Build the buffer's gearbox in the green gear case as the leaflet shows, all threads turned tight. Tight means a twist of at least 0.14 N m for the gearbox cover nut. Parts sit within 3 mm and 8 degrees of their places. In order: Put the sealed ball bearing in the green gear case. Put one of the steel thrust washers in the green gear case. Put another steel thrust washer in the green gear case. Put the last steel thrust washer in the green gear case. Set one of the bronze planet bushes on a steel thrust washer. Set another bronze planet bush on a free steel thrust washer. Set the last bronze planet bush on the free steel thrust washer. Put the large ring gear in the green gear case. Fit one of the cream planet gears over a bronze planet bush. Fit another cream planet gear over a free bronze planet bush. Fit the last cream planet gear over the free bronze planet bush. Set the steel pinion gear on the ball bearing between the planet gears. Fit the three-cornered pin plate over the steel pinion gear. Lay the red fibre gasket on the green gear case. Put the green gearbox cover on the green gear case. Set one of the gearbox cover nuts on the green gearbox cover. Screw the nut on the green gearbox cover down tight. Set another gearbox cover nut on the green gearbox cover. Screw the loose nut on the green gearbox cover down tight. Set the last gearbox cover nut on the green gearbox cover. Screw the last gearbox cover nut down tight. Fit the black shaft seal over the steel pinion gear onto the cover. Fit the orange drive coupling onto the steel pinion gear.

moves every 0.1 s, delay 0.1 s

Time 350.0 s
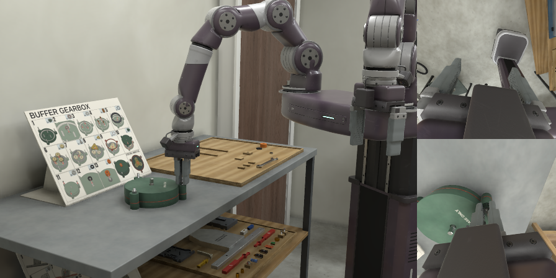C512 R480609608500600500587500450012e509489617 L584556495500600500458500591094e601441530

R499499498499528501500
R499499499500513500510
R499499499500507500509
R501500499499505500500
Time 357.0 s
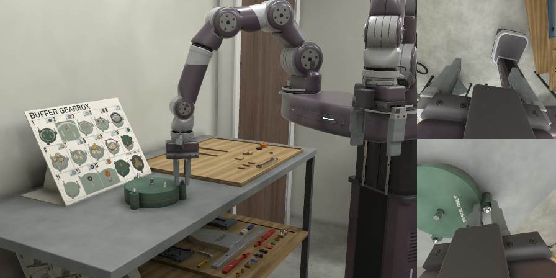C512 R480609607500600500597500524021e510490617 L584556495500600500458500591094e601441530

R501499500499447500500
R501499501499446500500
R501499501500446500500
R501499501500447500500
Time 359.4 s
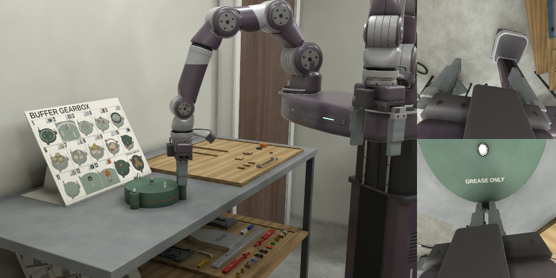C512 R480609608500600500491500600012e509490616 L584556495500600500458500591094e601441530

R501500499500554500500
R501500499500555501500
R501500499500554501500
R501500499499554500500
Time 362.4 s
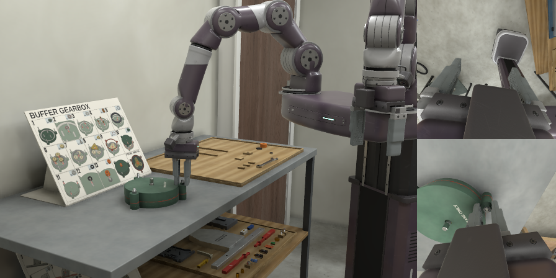C512 R480610607500600500600500494021e509489617 L584556495500600500458500591094e601441530

R501499500500447500500
R501500501500446500500
R501500501500446500500
R501499500500446500500
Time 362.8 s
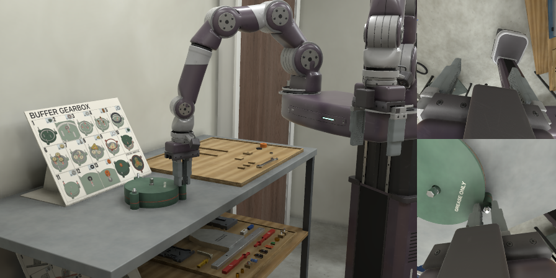C512 R480610607500600500565500576021e509489616 L584556495500600500458500591094e601441530

R501499500500446500500
R500499501500446500500
R501499501500446500500
R501499500500447500500
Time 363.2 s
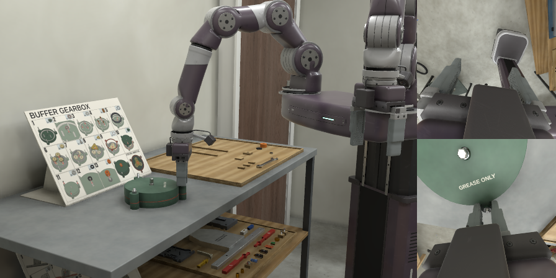C512 R480610607500600500498500600021e509489616 L584556495500600500458500591094e601441530

R501499500500446500500
R501499501500446500500
R500499501500446500500
R500499501500446500500
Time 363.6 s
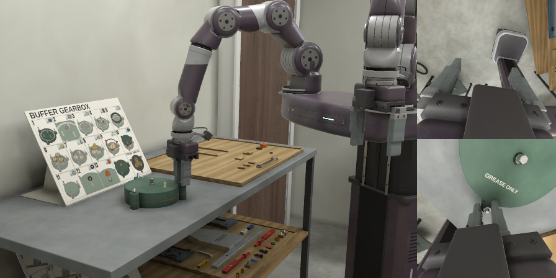C512 R480609607500600500425500566021e509489616 L584556495500600500458500591094e601441530

R501500500500446500500
R501500500500450500486
R501499501500467500500
hold
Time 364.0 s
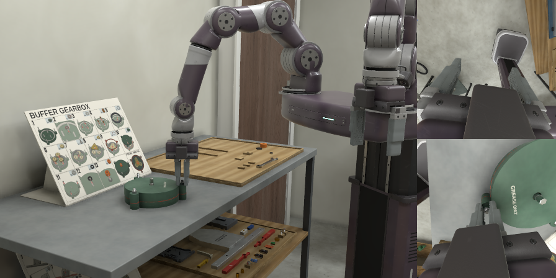C512 R480610607500600500400500496012e508489616 L584556495500600500458500591094e601441530

R500499500500518500500
R500499500500543500500
R500499500500553500500
R501499500500554500500
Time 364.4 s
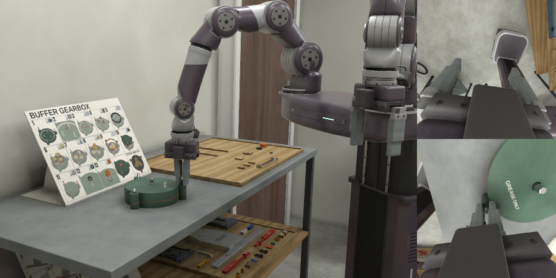C512 R480610607500600500409500542012e508489616 L584556495500600500458500591094e601441530

R501499500500554500500
R501499500500555500500
R501499500500554500500
R501499500500554500500
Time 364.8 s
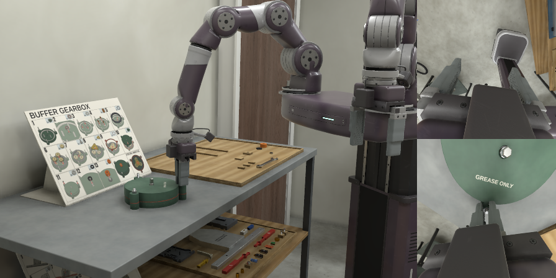C512 R480610608500600500461500592012e508489616 L584556495500600500458500591094e601441530

R501499500500554500500
R501499500500555500500
R501499499500555500500
R501499499500555500500
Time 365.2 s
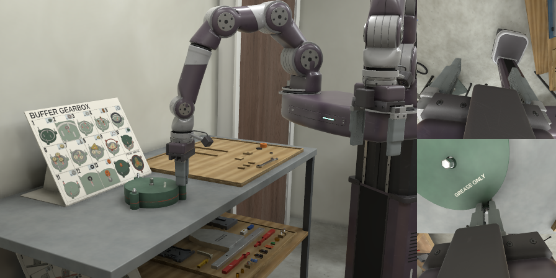C512 R480610608500600500552500586012e508489616 L584556495500600500458500591094e601441530

R501499499500554500500
R501499499500554500500
R501499499500555500500
R501499499500554500500
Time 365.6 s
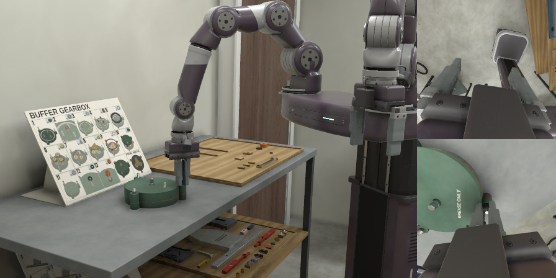C512 R480610608500600500596500529012e508489616 L584556495500600500458500591094e601441530

R501499499500554500500
R500499499500553500500
R500499499500550500500
R500499499500543501500
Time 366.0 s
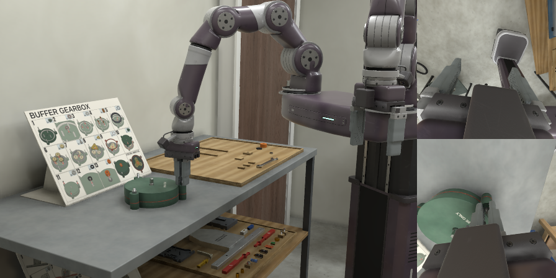C512 R480610608500600500587500450012e508489616 L584556495500600500458500591094e601441530

R500499499500528501500
R500499499500514500510
R500499499500506500509
R501500499500504500500
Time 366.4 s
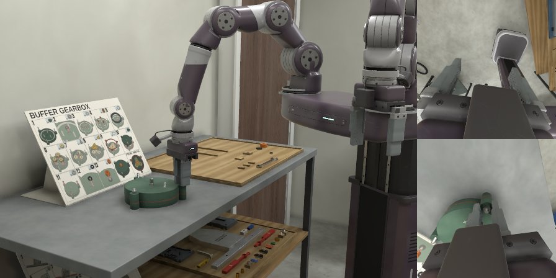C512 R480610607500600500562500421021e508489616 L584556495500600500458500591094e601441530

hold
R501499501
hold
hold
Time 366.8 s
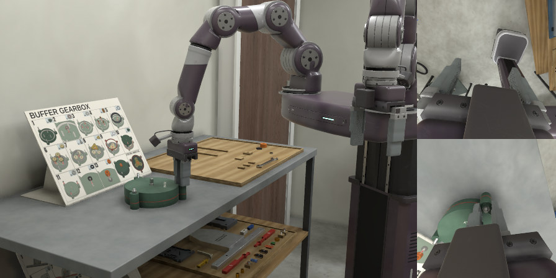C512 R480610607500600500560500420021e508489616 L584556495500600500458500591094e601441530

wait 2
R501499501500479500500
R501499501500458500500
R501500500499450500500
R501500500499450500500
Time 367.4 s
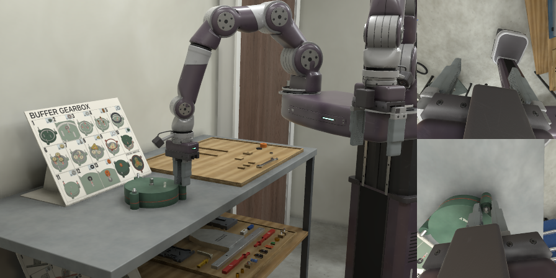C512 R480610607500600500582500443021e508489616 L584556495500600500458500591094e601441530

R501499501500450500500
R500499500500450500500
R500499500500450500500
R501500501500450500500
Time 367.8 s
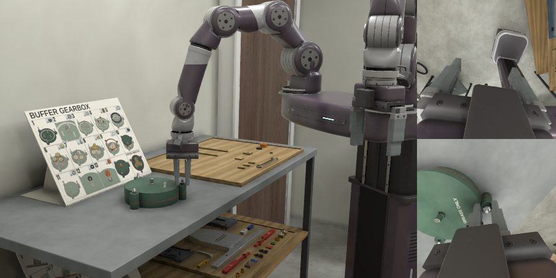C512 R480610607500600500598500517021e508489616 L584556495500600500458500591094e601441530

R501499501499451500500
R501499501499450500500
R501500500500449500500
R501500500500449500500
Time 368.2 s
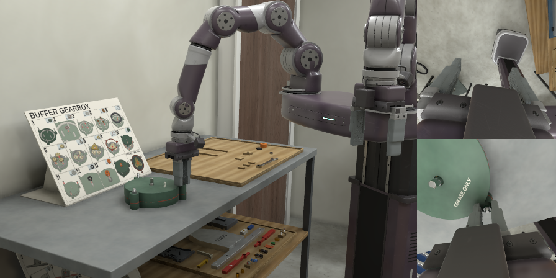C512 R480610607500600499559501580021e508489616 L584556495500600500458500591094e601441530

R501499500500450500500
R500499501500450501500
R501499501500449500500
R501499501500454500486
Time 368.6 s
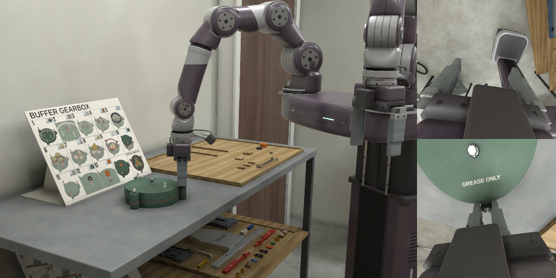C512 R480610607499600500485500599021e508489616 L584556495500600500458500591094e601441530

R501499501500469500500
R501500500500485500500
R501500500500495500500
hold
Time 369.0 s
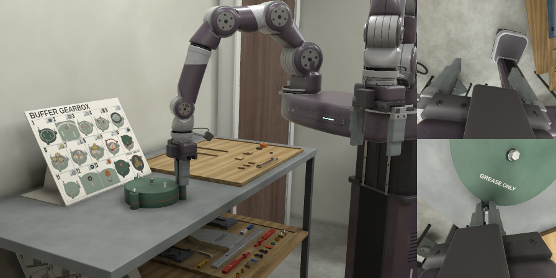C512 R480610607500600499440500580012e508489616 L584556495500600500458500591094e601441530

hold
hold
R501500501500500500500
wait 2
R501500500500510500500
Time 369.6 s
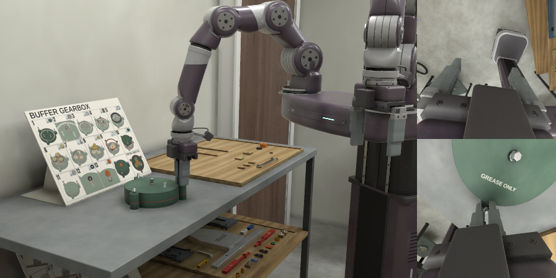C512 R480610607500600500440500580012e508489616 L584556495500600500458500591094e601441530

R501500500500520500500
R501500500500523500500
R501500500500523500500
R501499500500522500500
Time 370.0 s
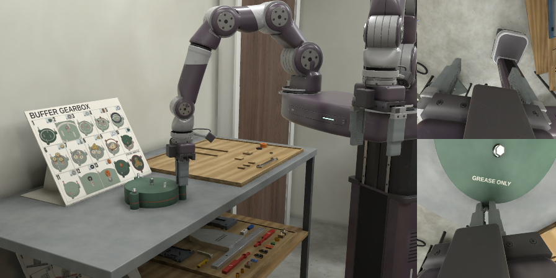C512 R480610607500600500464500593012e508489616 L584556495500600500458500591094e601441530

R501499500500523500500
R501499500500523500500
R501499500500522500500
R501499500500523500500
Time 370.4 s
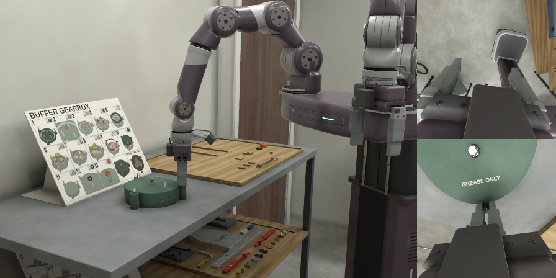C512 R480610607500600500497500600012e508489616 L584556495500600500458500591094e601441530

R501499500500523500500
R501499500500494500500
hold
hold
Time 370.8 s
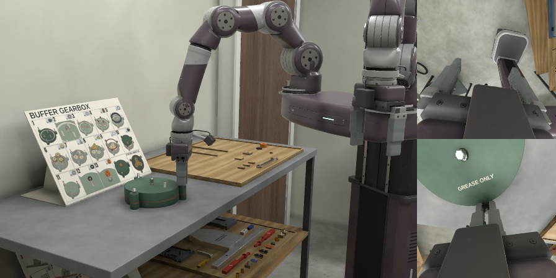C512 R480610607500600500506500600012e508489616 L584556495500600500458500591094e601441530

hold
hold
R501499500500503500500
R501499500500507500500
R501499500500508500500
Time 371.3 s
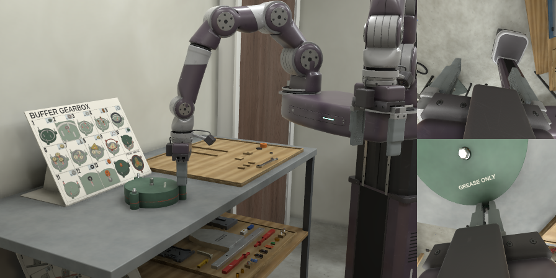C512 R480610607500600500509500600012e508489616 L584556495500600500458500591094e601441530

R501499500500507500500
R501499500500505500500
hold
hold
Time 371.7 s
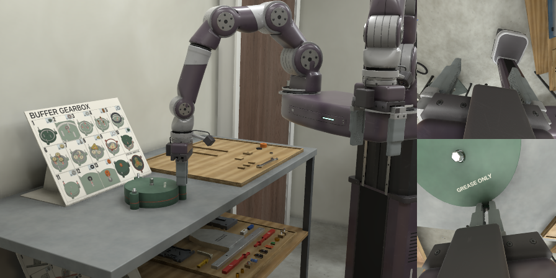C512 R480610607500600500516500599012e508489616 L584556495500600500458500591094e601441530

R501499500500501500510
R501499500500501500509
R501497500
R501487501
